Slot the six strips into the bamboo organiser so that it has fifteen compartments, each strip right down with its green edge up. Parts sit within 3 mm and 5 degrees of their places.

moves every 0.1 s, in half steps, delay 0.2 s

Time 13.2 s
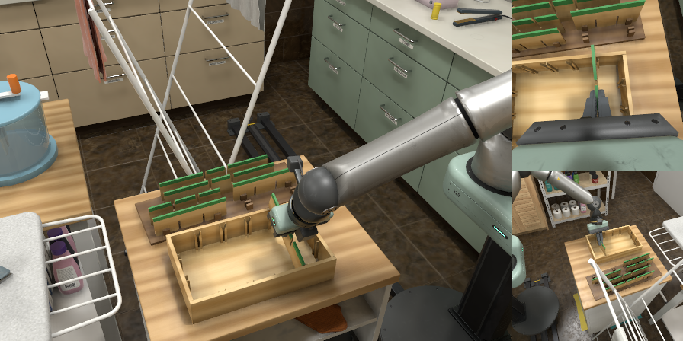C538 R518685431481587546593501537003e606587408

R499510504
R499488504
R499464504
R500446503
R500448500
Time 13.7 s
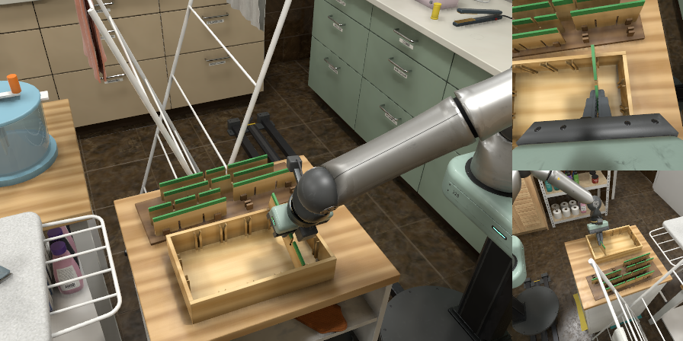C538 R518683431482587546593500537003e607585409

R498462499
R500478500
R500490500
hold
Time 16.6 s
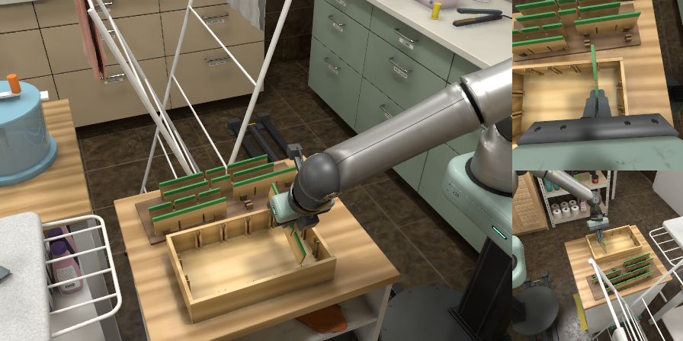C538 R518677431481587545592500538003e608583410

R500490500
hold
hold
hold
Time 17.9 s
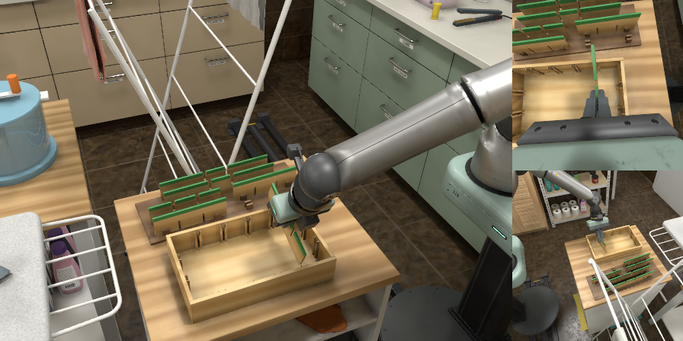C538 R518679431481587546592500539003e608583410

R500532500
R500526500
R500534500
hold
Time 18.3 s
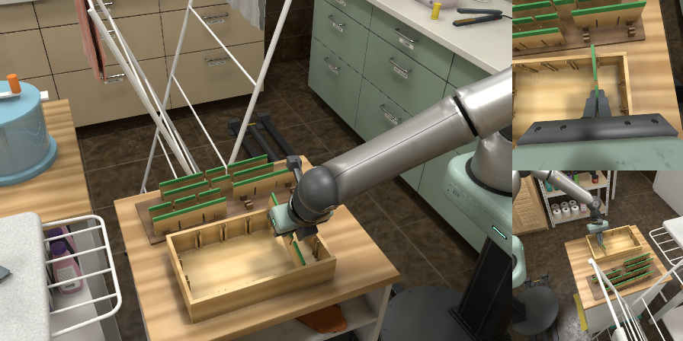C538 R518685431480587546592501539003e606586408

hold
R500514500
R500494500498500499500
R501474498490500497500
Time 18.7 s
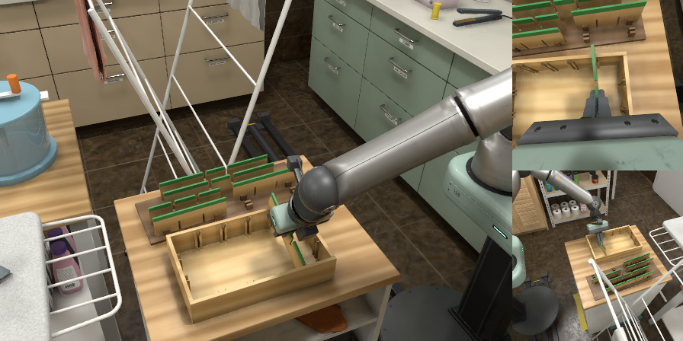C538 R518685431480587546592501538003e606586408

R501456498481500492500
R501464496472502487500
R502478491467502486500
R502486491470502489500
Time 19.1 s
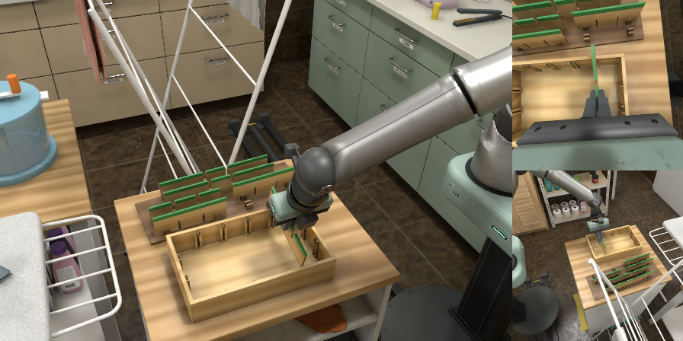C538 R519679430486593534593500538003e605578417

R502490494475502490500
R501494496482500493500
R501496498490500497500
hold
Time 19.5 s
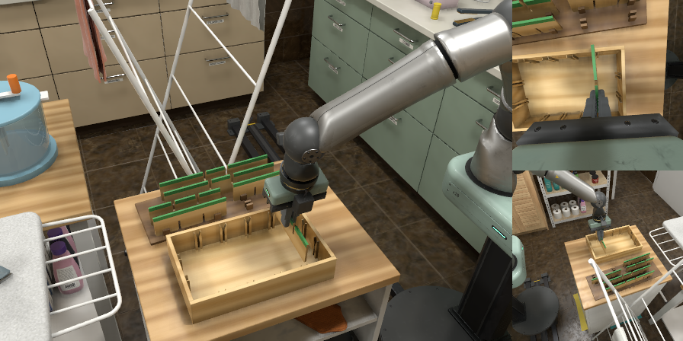C538 R519676429493598516593500537003e601573427

R500500500498500499500
hold
hold
R500506500
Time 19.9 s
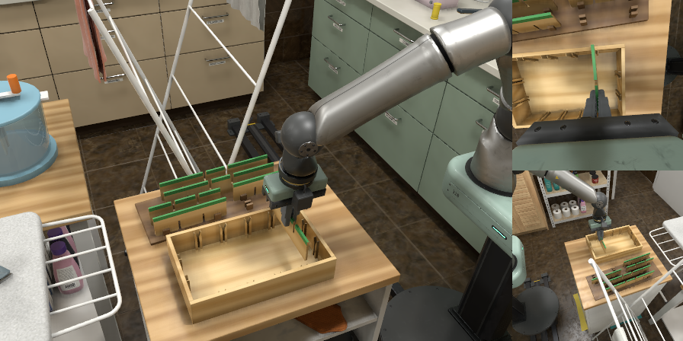C538 R519676429494599514593500537003e600572428

R500512500
R499516502
R500518500
R500522500
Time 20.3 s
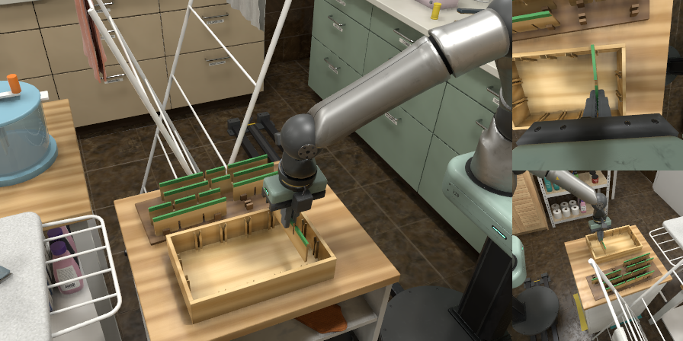C538 R519678429494599514593500537003e600573427

R500528500
R500534500
R500534500
R500532500
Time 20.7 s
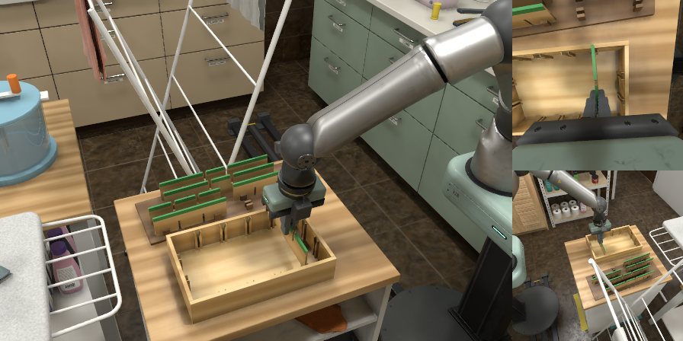C538 R519684429494599514593500537003e597576426

R500532500
R500528500
R500520500
hold
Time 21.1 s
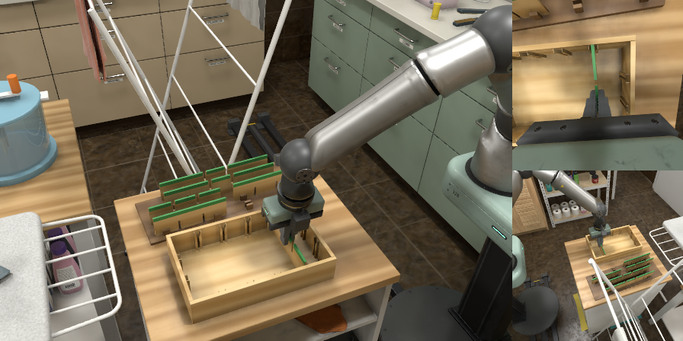C538 R519691429494599514593500537003e595579425

hold
R500504500500500500519
hold
hold
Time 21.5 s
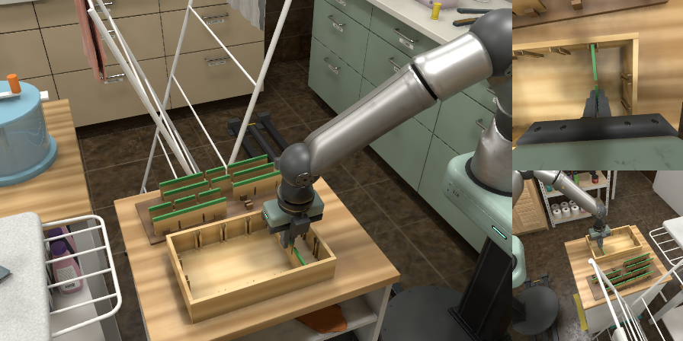C538 R519692429494599514593500537004e595579424

hold
R500498500
hold
hold
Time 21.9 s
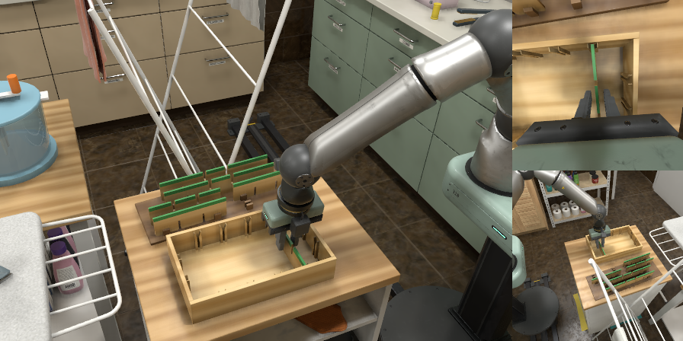C538 R519692429494599514593500537022e594580424

hold
R500480500
R497458503
R485446509500490503500
R473446514502478504500
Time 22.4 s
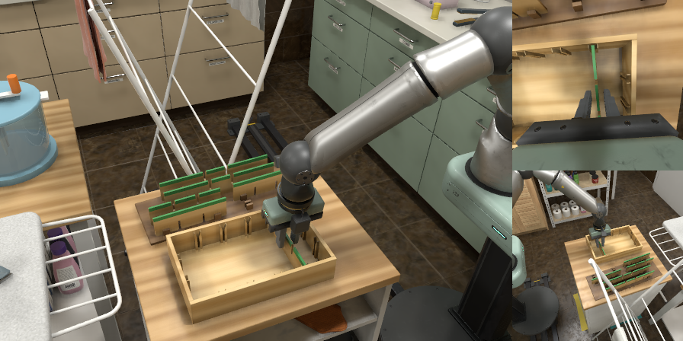C538 R519688429494599514593500537022e596577425

R464460519503470505500
R458474523504466508500
R455486523504464508500
R454490524504464508500
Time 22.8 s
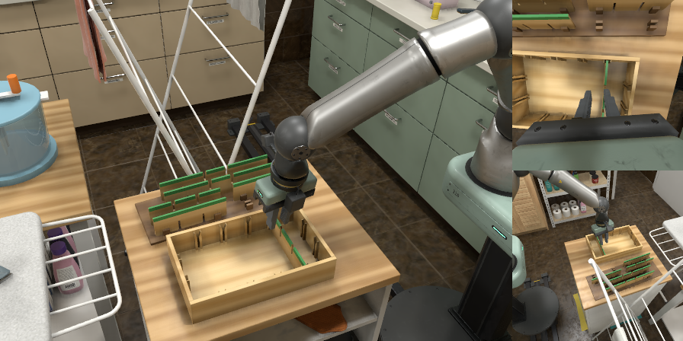C538 R513679432488598514585503553022e597574429

R455494523504464508500
R455494523504464508500
R455496523502464507500
R455498523502464507500
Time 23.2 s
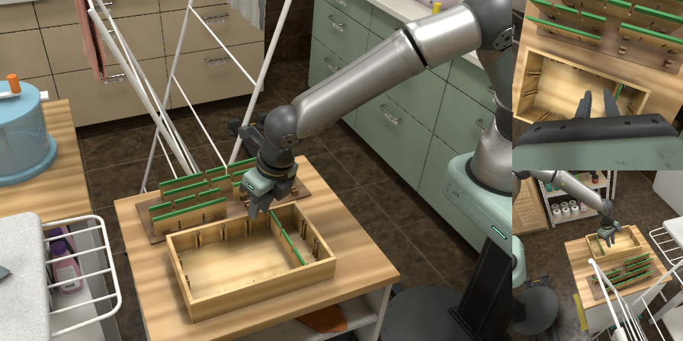C538 R503677437479597512567506574022e593574435

R455498523502464510500
R457498521502466510500
R455498523504466508500
R455500523504464508500
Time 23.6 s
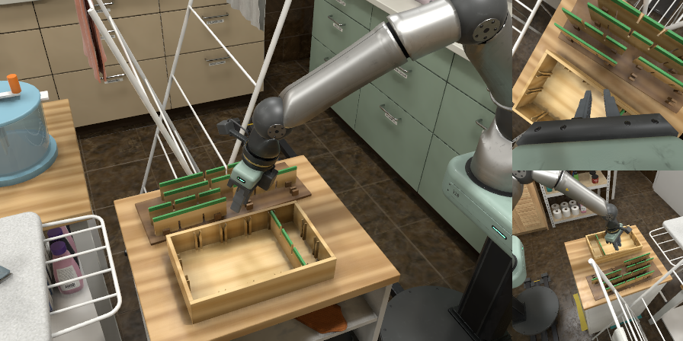C538 R492677443469595506541507591022e587574444

R458500523502464507500
R458500523502464507500
R457502521502464510500
R457502521502464510500
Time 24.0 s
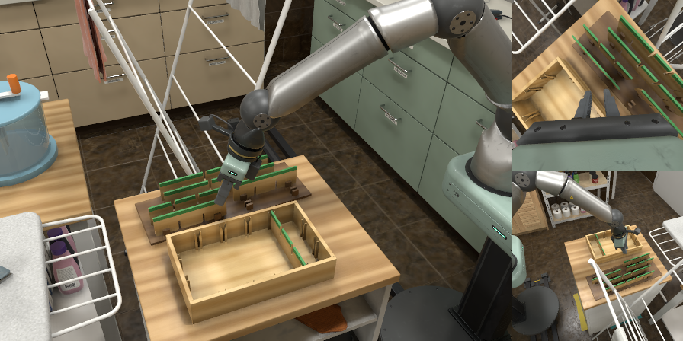C538 R482676448463593499514506599022e581576453

R457500521502464507500
R457502521502464507500
R458506523504464508500
R459506521502466510500
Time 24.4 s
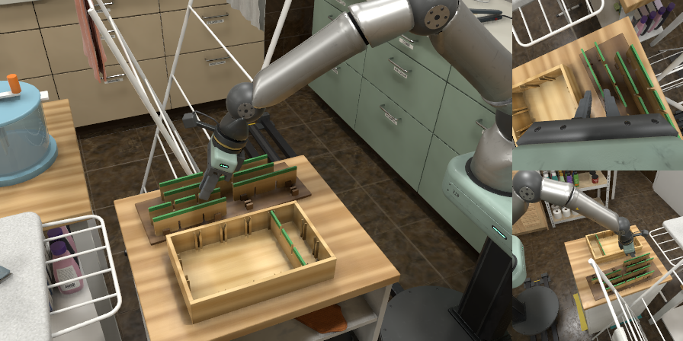C538 R473677452460591491489505599022e577578461

R464506519501468508500
R469508516502472507500
R478512511502482504500
R488516505500490503500
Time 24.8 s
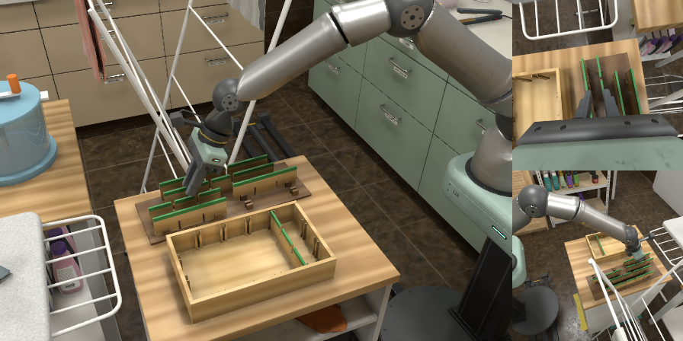C538 R464678457457589482462501593022e570585475

R495512503
hold
R498498499500500500500
R500498500
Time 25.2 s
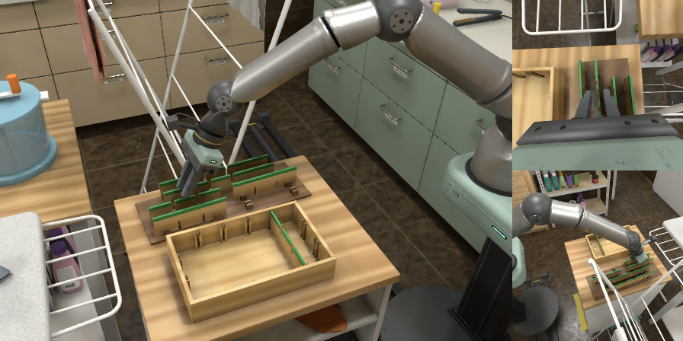C538 R463681458457588480458500591022e568588477

R500504500
R500526500
R500548500
R500550500
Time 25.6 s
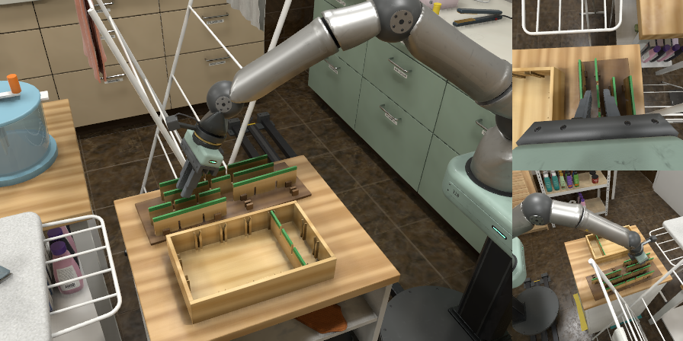C538 R462682457457588480458500591022e568588477

R501536498
R501518498
hold
hold
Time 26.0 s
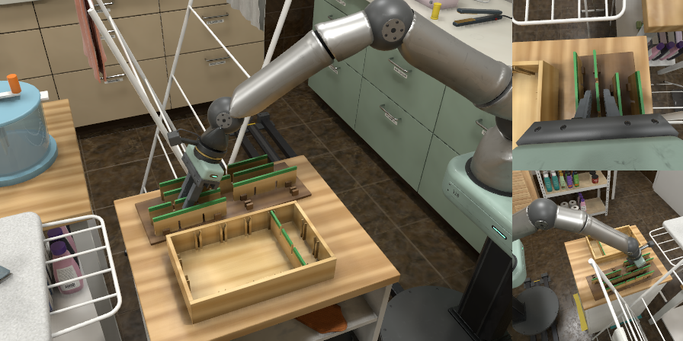C538 R463691457457588480458500591022e565593477

hold
R500500500500500500478
hold
hold
hold
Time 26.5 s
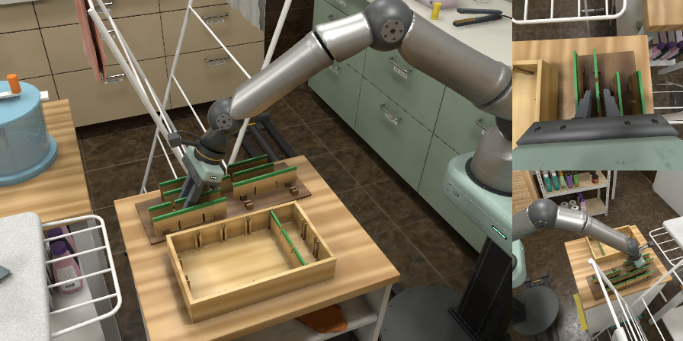C538 R463691457457588480458500591003e565593477

R500488500
R500466500
R501442498500502500500
R502422494500508500500
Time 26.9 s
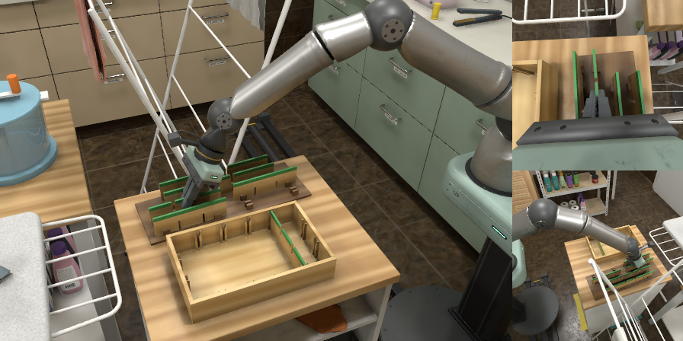C538 R463690457457588480458500591003e565592477

R504426485500518500500
R509450474500528500500
R509474466501534498500
R511484465501538498500
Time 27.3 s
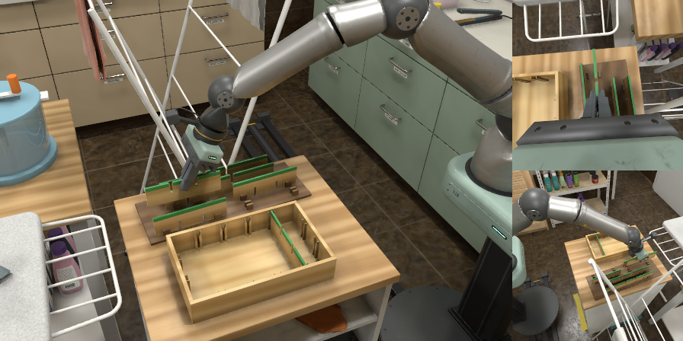C538 R463674455455588484467500594003e572583470

R511490465500538500500
R511494465502538501500
R511498468502538501500
R512500466500538500500
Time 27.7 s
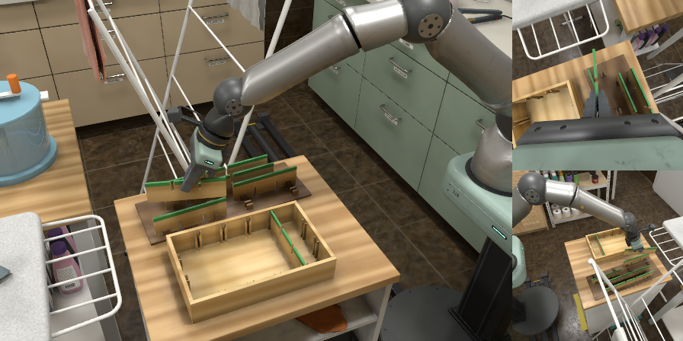C538 R466671447453588497495500600003e576581454

R514500467500538500500
R514500465500538500500
R514500465500538500500
R512502466501536498500
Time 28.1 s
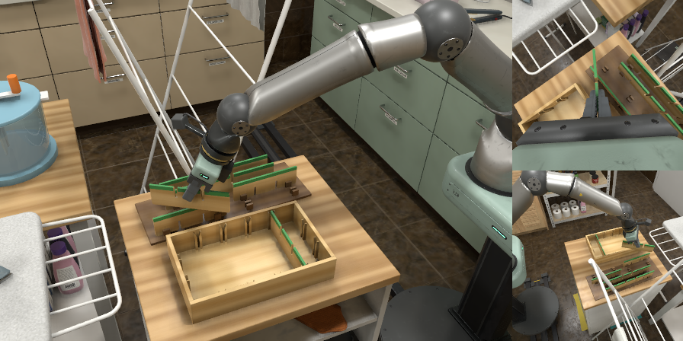C538 R469671440454588511524500597003e579584439

R514502467501536498500
R515502466502538501500
R515502466502538501500
R514502465500538500500
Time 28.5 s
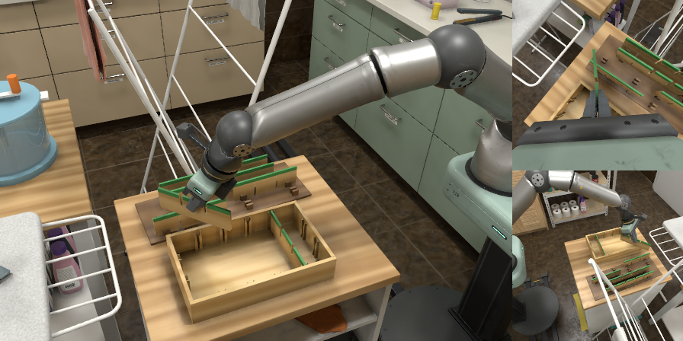C538 R471671434459588522547500588003e580589430

R514504465500538500500
R516504464500536500500
R516506464500536500500
R515506466500538500500
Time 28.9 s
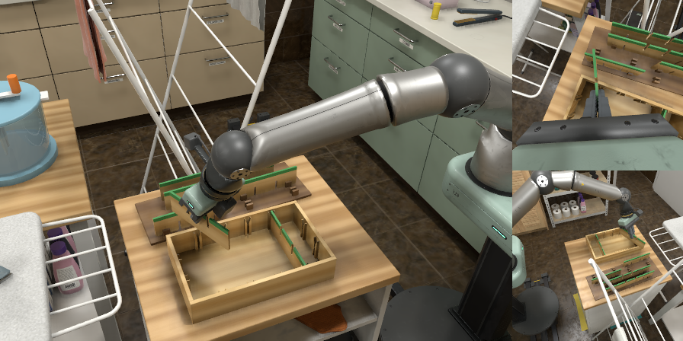C538 R475671425468588534573500569003e580600420

R515510466500536500500
R514512470500530500500
R511514478500524500500
R506516487500516500500
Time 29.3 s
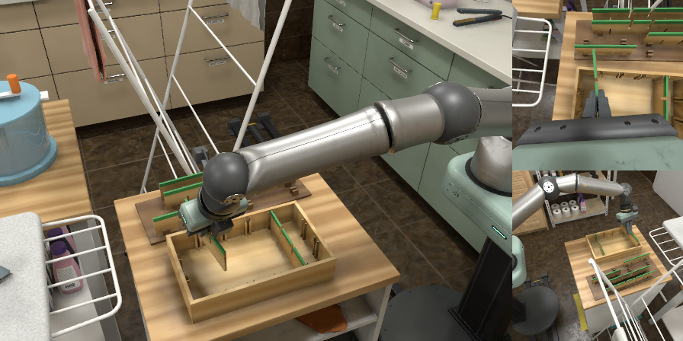C538 R479673417478588542589500546003e577610418

R502514494
R500506497498502499500
hold
hold
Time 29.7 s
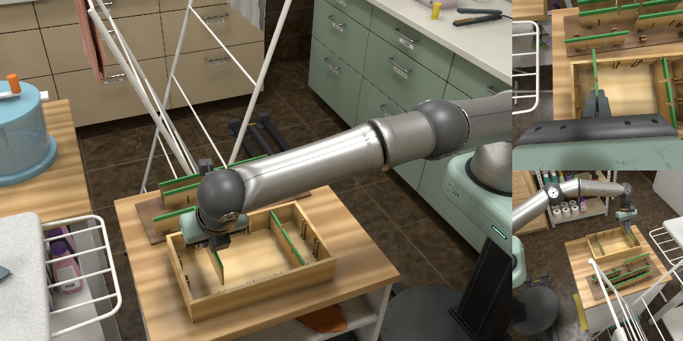C538 R480676414482588544593500537003e575614418

hold
R500504500
R498510499
R498516499
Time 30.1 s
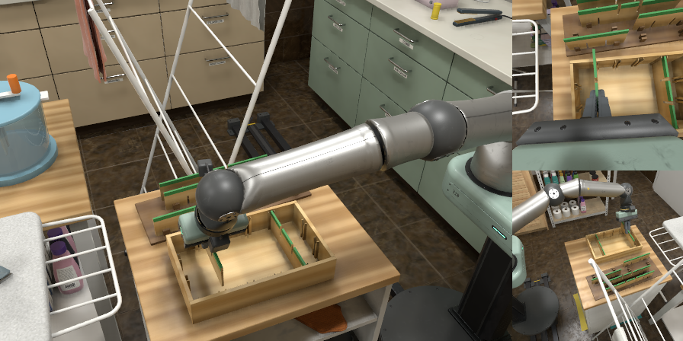C538 R480676414483588544593500537003e575614418

R500518500
R500522500
R500526500
R500532500
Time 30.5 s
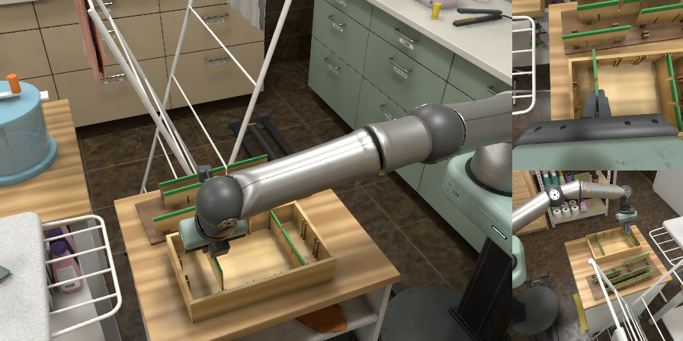C538 R480680414483588544593500537003e575616418

R500534500
R500534500
R500532500
R500526500
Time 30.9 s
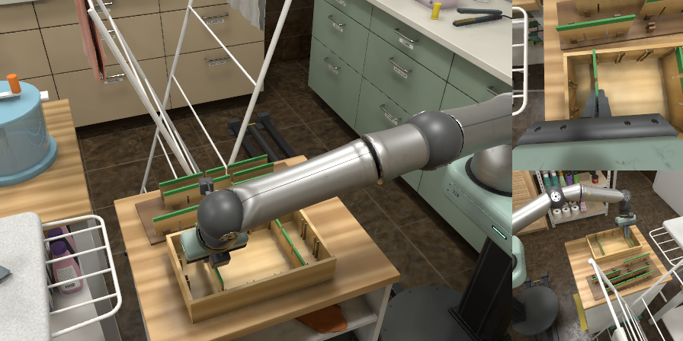C538 R480688414483588544593500537003e574619417

R500520500
R500510500
hold
hold
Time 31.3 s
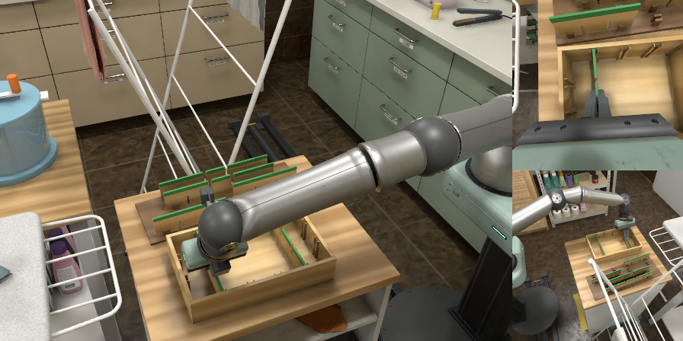C538 R480691414483588544593500537003e574621417

R500504500500500500519
hold
hold
hold
hold
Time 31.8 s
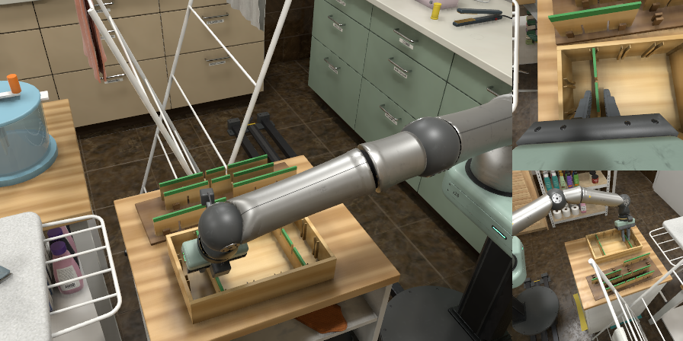C538 R480692414483588544593500537022e574621416

hold
R500478500
R500458503500498500500
R501446514500490500500
R500446528500480500500e528438494
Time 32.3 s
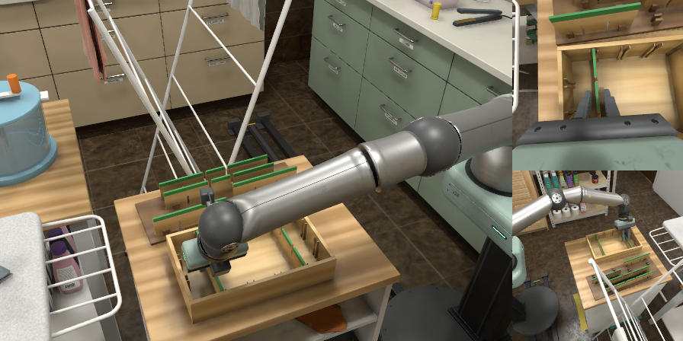C538 R480689414483588544593500537022e574619417

R498456540500472500500
R499474546500466500500
R499486548500464500500
R502490548500464500500
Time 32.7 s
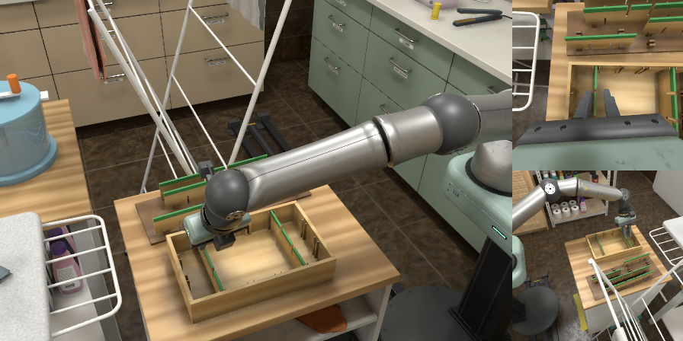C538 R479679421475588540585500552022e581604417

R501492550501464498500
R501494550501464498500
R499496548500464500500
R500498547498464499500
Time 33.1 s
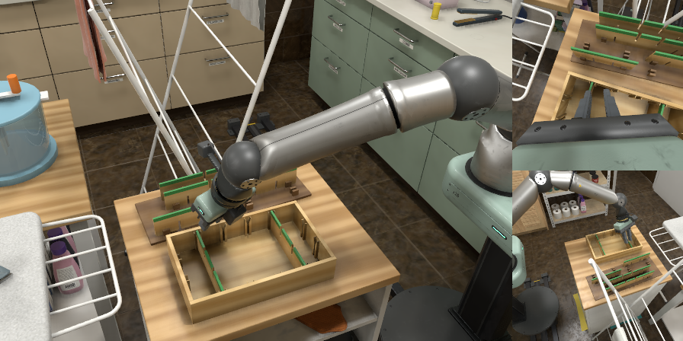C538 R479677432466588532567499574022e584592423

R502498548498464499500
R502500548500464500500
R502500548500464500500
R500500547498464499500
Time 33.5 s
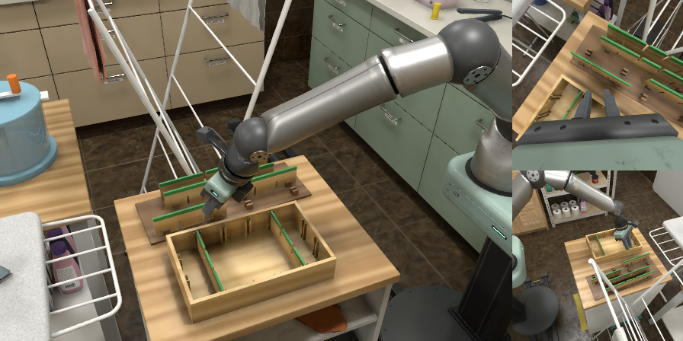C538 R479676443459589521544500590022e584582434

R502498548498464499500
R502500548500464500500
R503502547500464500500
R503502547498464499500
